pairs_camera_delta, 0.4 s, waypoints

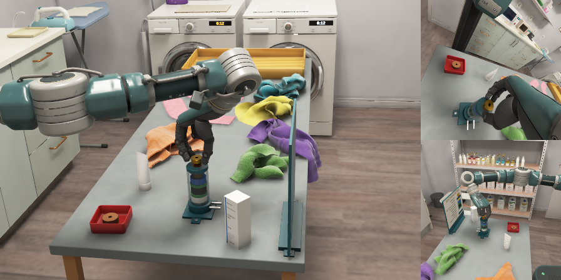R -29 34 1134, 5 91 41, -78 -22 59, 26, tips 15 26 124, 24 67 126, 6 67 125, -10 40 66, -21 39 59. Base. Camera 629, -5 -91 -41

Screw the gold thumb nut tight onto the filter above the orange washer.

position x=+0 y=-1 z=+1 rotation rx=+1.1 ry=+25.1 rz=+11.5 grip=-21 thumb thumb_x=+1 thumb_y=+10 thumb_z=-2 index index_x=-1 index_y=-5 index_z=-2 middle middle_x=+0 middle_y=-4 middle_z=-2 ring ring_x=+0 ring_y=+0 ring_z=-2 little little_x=+0 little_y=+0 little_z=-2 | base forward=-1 left=+0 turn_left=+0.0
